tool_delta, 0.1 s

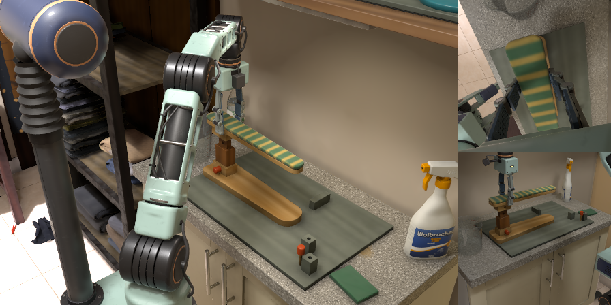R -4 662 1276, -1 100 1, 78 0 63, 56. Base. Camera 865, 0 51 86, 100 1 0

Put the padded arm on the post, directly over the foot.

R500500502499497500490 B500500500
